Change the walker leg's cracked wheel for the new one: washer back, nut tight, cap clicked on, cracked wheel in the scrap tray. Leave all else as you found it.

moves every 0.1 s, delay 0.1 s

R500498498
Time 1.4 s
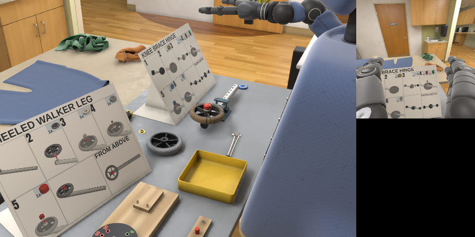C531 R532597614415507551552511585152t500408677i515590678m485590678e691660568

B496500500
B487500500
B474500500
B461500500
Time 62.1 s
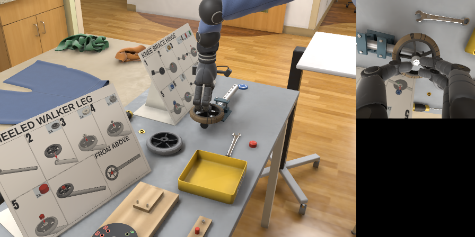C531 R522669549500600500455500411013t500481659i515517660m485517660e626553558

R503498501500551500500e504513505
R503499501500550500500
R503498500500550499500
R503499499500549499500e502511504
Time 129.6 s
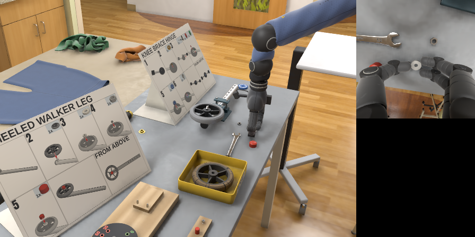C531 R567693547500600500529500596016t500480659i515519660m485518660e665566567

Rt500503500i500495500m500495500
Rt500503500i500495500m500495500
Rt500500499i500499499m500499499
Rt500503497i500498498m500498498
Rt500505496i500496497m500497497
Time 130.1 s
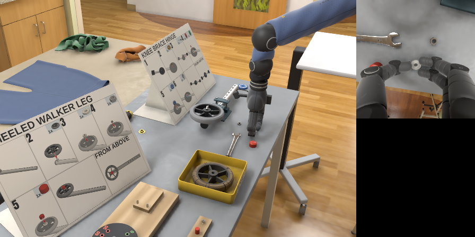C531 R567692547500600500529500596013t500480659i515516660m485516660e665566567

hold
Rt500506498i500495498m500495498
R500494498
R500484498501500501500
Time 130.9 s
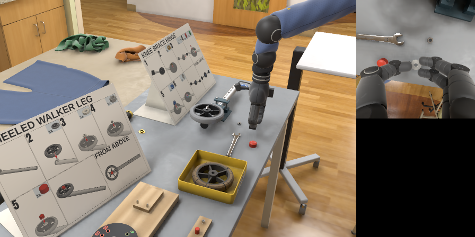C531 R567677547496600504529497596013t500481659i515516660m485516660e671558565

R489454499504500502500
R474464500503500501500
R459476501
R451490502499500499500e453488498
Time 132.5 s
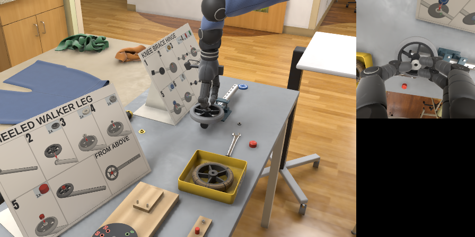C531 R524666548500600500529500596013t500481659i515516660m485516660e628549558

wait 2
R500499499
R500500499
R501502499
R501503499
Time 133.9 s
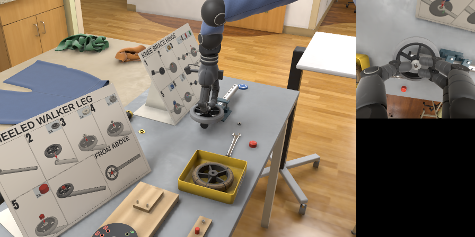C531 R524670548500600500529500596013t500481659i515516660m485516660e627552558

R500502499
R500498499
hold
R500499499
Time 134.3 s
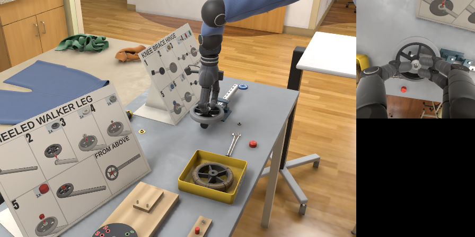C531 R524670548500600500529500596013t500481659i515516660m485516660e627552558

hold
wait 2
R500498499t500505498
Rt500502499i500498499m500498499
R500497499t500499500i500501500m500501500
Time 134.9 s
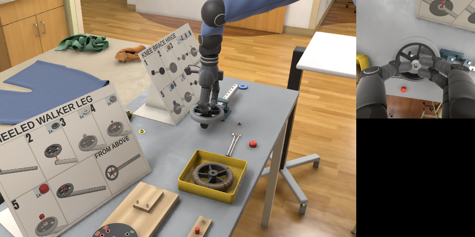C531 R524670548500600500529500596013t500480659i515516660m485516660e627552558

R501495499t500498500i500502500m500502500
R502487499t500497500i500504500m500504500
R506479500501499500500t500496500i500506500m500506500
R520477503501498501500
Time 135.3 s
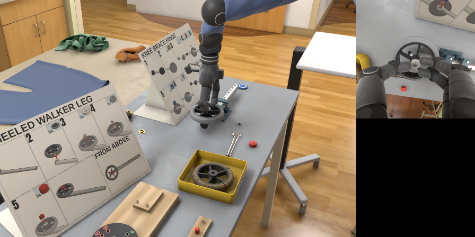C531 R524667548500600500529500596018t500478659i515519660m485518660e629550558

R535482507501497501500
R546490511501497501500
R548497512501497500500e547502506
R548502512501497500500e545505505
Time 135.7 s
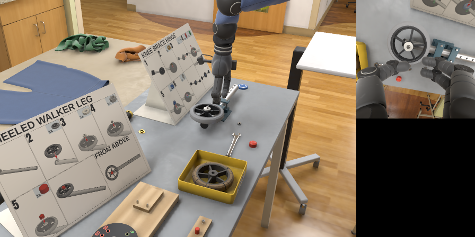C531 R542662553498600502525498597024t500476659i515523660m485522660e648549561

R544507510500497499500
R535521508499497499500
R524535506499497499500
R512543502499497498500
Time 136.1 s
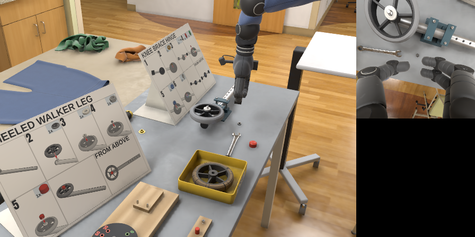C531 R556670558498600501520499598024t500476659i515523660m485522660e661555564

R504542500499497498500e491519506
R500535498e490514504
R500525498500499500500
R501513498
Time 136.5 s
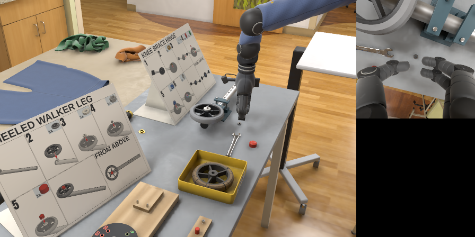C531 R557685558501600500517500598024t500476659i515523660m485522660e658561566

hold
R500499499
hold
hold
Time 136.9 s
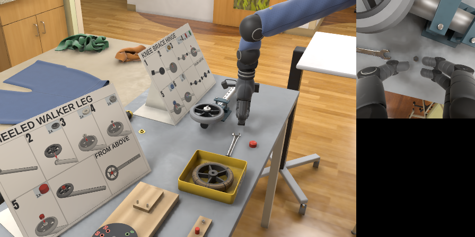C531 R558687558500600500517500599024t500476659i515523660m485522660e658562566

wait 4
R500504498500498500500t500502500i500499500m500499500
R500510498500497500500t500504499i500497499m500498499
R500511499t500502500i500499500m500499500
R500508499t500503499i500498499m500498499
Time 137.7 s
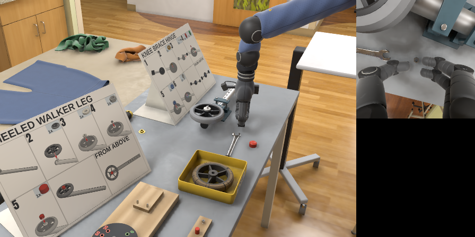C531 R558691558500600500514500599020t500478658i515521660m485521660e657563566

Rt500505498i500497499m500496499
Ri500496498m500496498
R500499498t500499500i500499500m500500501
Rt500497502i500500501m500501501
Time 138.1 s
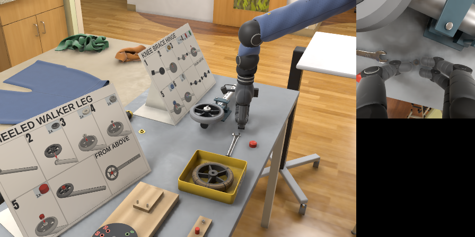C531 R558692558500600500514500599013t500483657i515518659m485518659e657564567

R500499499500499500500
hold
Rt500505500i500495500m500496500
hold
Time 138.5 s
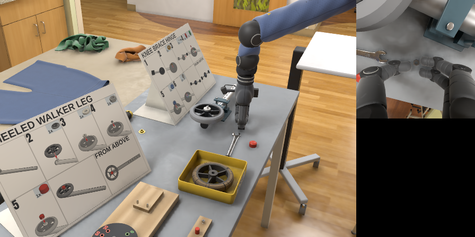C531 R558692558500600500514500599016t500480659i515519660m485519660e657564567

Rt500505500i500495500m500495500
Rt500503500i500495500m500495500
Rt500503500i500495500m500496500
Rt500498500i500501500m500495500
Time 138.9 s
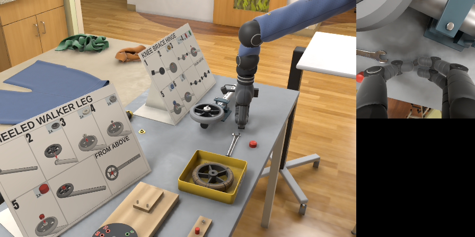C531 R558692558500600500514500599005t500485659i515513661m485512660e657564567

Ri500501499m500495500
Rm500495500
Rt500503499i500497499m500500499
Rt500505498i500495499m500500499
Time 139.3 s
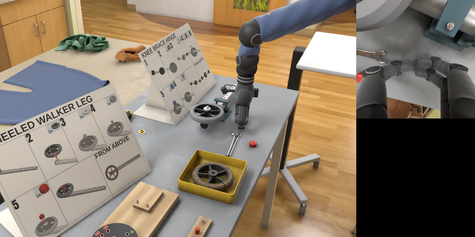C531 R558692558500600500514500599004t500484658i515514660m485507660e657564567

Rt500505500i500495500m500499500
Rt500501499i500499499
Rt500503498i500497497m500497499
Rt500505496i500495496m500496498
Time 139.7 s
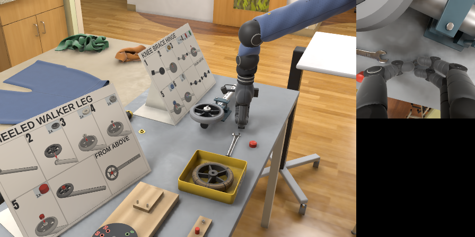C531 R558692558500600500514500599002t500486658i515514660m485506659e657564567

Rt500505497
Ri500493497m500497499
Rt500505498
hold
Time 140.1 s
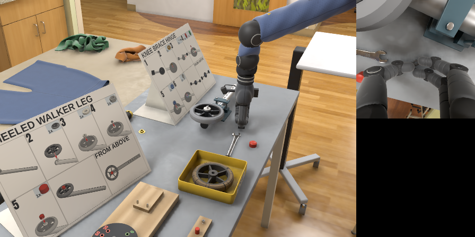C531 R558692558500600500514500599000t500486658i515514660m485503658e657564567

R500492499
R500480499
R500466498501500501500
R500455498501499501500e510481495
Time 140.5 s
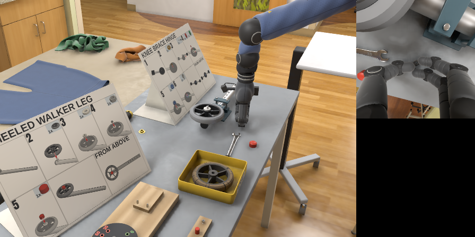C531 R558687558500600500514500599000t500486658i515514661m485503658e659561566

R500449499e508477493
R498446499500498500500e505475492
R487454495e492479493
R469469490500498499500t500505498i500491496m500499500
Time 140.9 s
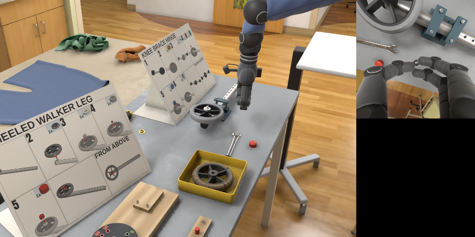C531 R557667558498600501512499599000t500486658i515514661m485503658e662551563

R455486486
R449495485500499499500
R450498484500499500500
R454500485500498500500
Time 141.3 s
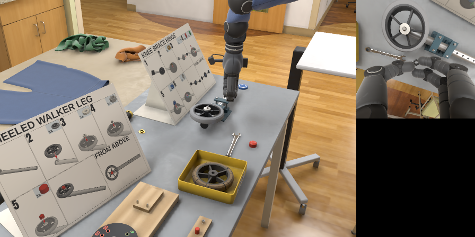C531 R539661552500600501510499600000t500486659i515514661m485502658e641547560

R464503488
R478509492e476505497
R491510496e489506500
R498505498e496505501
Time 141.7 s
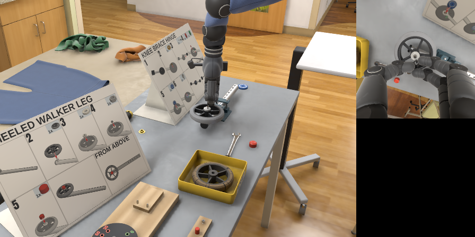C531 R526665548500600500508500600000t500486659i515514661m485502658e630548558

hold
hold
hold
R500499498
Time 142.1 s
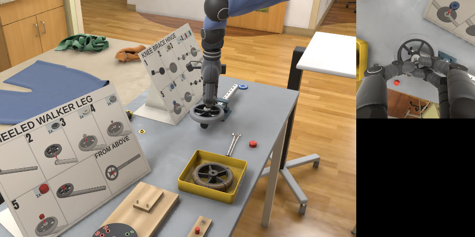C531 R525665548500600501508499600000t500486659i515514661m485502658e630548558

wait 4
R500499499i500490495m500499500
R500500499
R500501499
R500501498
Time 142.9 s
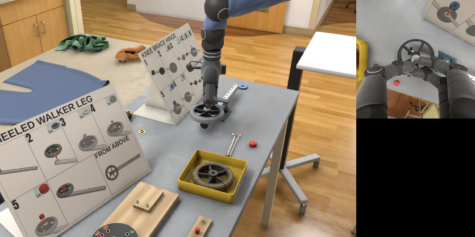C531 R525666548500600500508500600000t500486659i515514661m485502658e630549558

R500501498
R500501498
R500501499
R500501499
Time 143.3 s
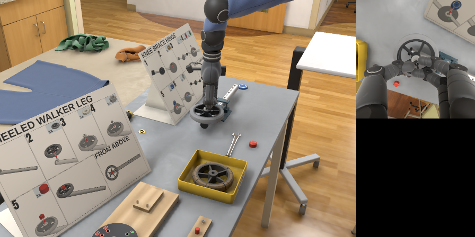C531 R525667548500600500508500600000t500486659i515514661m485502658e629549558

hold
hold
hold
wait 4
R500498498500508500500
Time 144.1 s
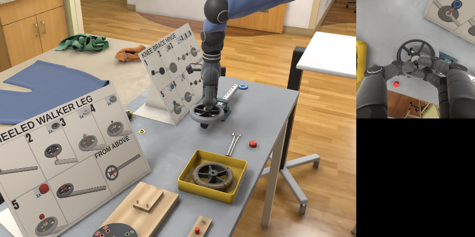C531 R525667548500600501509500600000t500486659i515514661m485502658e629550558

R500498498500517500500
R499499497500527500500
R499499497500535500500
R498498496500542499500
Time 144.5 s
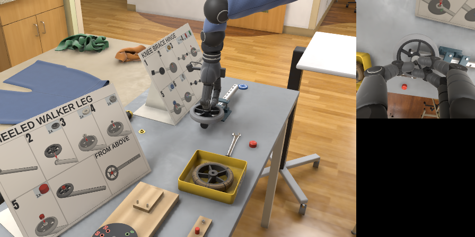C531 R525667547499600500543500590000t500486659i515514661m485502658e630552559

R498499496500547499500e497511503
R497499497500549500500e496509502
R497499497501549500500
R497499498501549500500
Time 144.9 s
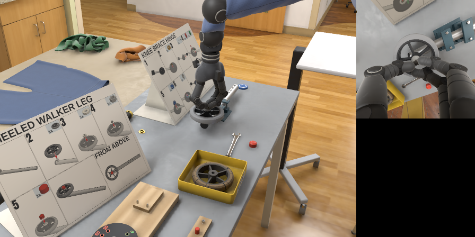C531 R524667546500600500591500542000t500486659i515514661m485502658e629556560

R496499498500549500500
R496499499500550499500
R496499499500550499500e496510502
R496499500500551500500e498509502
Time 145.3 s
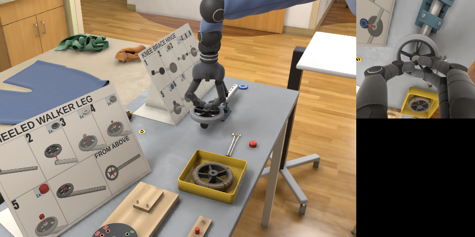C531 R523667547500600500593500462000t500487659i515514661m485502658e627561561

R497499500501550500500e498510502
R497499501501548500500
R497499501500547500500e496497498
R498499501500547500500
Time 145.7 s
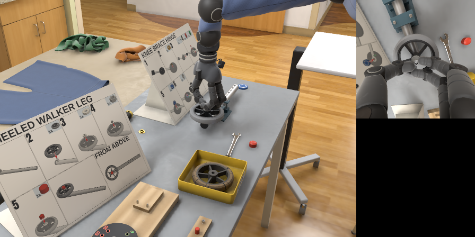C531 R522667547500600500546500411000t500487659i515514661m485502658e627562561

R498499501500547500500e498502500
R499500502500549499500t500505498i500489494
R499499502500550499500e500507502
R500499502501549500500e500496499
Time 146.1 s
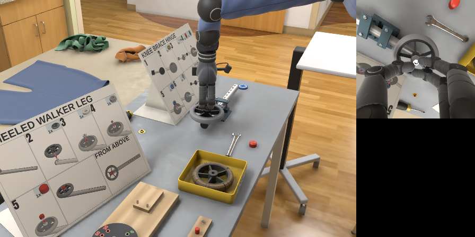C531 R522668549500600499477499403000t500486659i515514661m485502658e627563562

R501499502501548500500e501495499
R502499502500548500500
R502500502500548500500
R503500501500549500500e503509503
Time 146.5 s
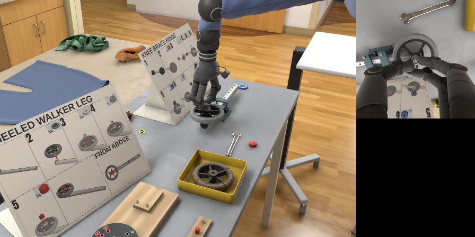C531 R522668549500600499425500434000t500486660i515514661m485502658e628564562

R503500500500548499500e501495499
R503500499500546499500e501495499
R503500499501546499500
R503500498501548500500e504509503
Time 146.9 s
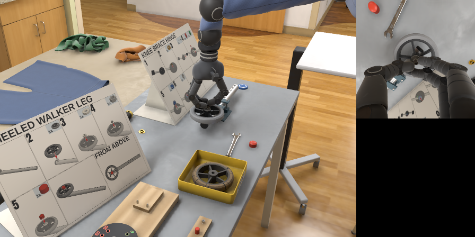C531 R524668550500600500400500496000t500486660i515513661m485501658e629563562

R503500498501548500500e503501501
R503500497500547500500e502494499
R502500497500544500500
R501500497500529500500
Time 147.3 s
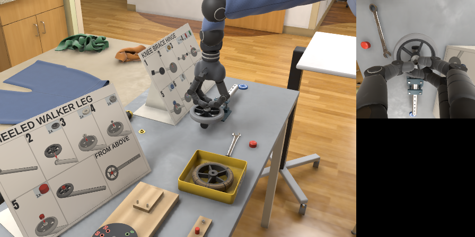C531 R525668549499600500424500564000t500486660i515513661m485501658e631562562

hold
hold
R500500498500500500500
hold
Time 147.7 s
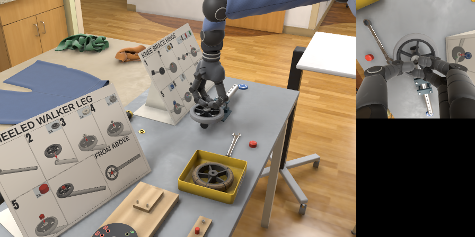C531 R525668549499600499426500568000t500486660i515513661m485501658e631563563

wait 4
R500498499500500500500
hold
hold
hold
R500498499500500500500
hold
hold
hold
R500499498501498500500t500505497i500494496e498498499
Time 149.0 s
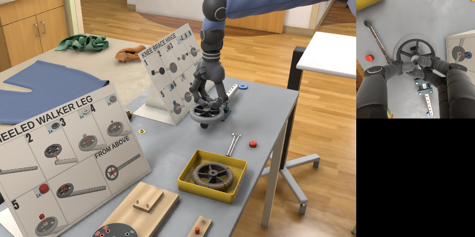C531 R525668549499600499427500568000t500486660i515513661m485501658e631563563

R500500498501496500500t500501499i500498499e497495498
R499500498501490500500t500499500i500501500m500501500e497495498
R499500499500483500500t500497500i500502500m500503500
R499499500500473500500t500496500i500504500m500504500
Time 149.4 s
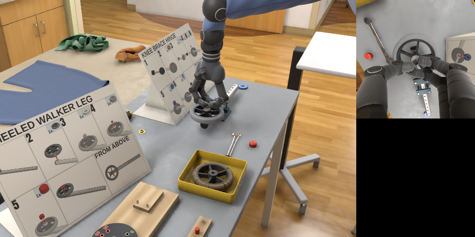C531 R525668549500600500420500560000t500485660i515514661m485502658e630560562

R498499500500464500500t500495500i500505500m500506500e497495498
R497498500500457500500t500497499i500505499m500512501
R497498499500453500500t500499499i500501500m500511502e494491496
R497498499500452501500t500501499i500499500
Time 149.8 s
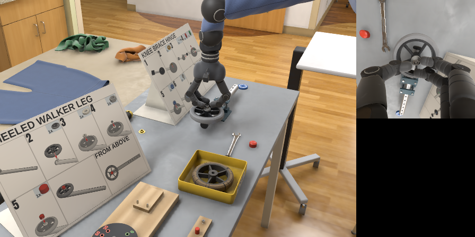C531 R524668550500600500400500501013t500480659i515519660m485513659e629557560

R498499499500451501500i500498500m500504501e495491496
R497498498500450501500
R497498497500450500500e492490495
R497498496500449500500
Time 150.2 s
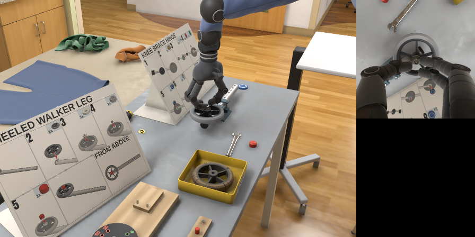C531 R523668550500600499424500435013t500481659i515517660m485517660e627552558

R498498496500449500500e493489494
R499499496500449501500e495488494
R499498496500449501500e495488494
R499498496500449501500e495490495
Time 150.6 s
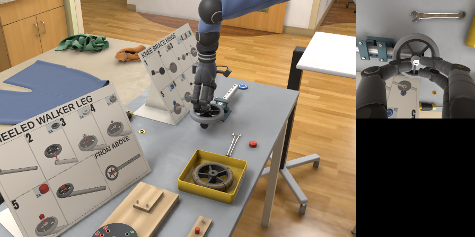C531 R522668548500600500488500401013t500481659i515517660m485517660e625546556

R500499495500449500500e493490494
R500498495500449500500e495489494
R501498495500449500500e496488494
R502498496500449501500e497488494
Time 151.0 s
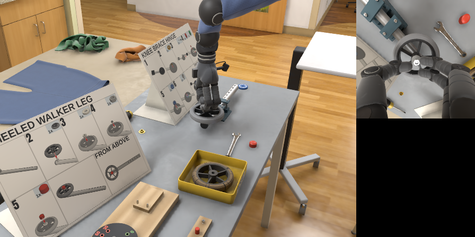C531 R522668547501600500551500414013t500481659i515517660m485517660e623541553

R503498496500449501500e498488494
R503499497500449500500e497489493
R503498497500449500500
R503498497499448500500e497487492
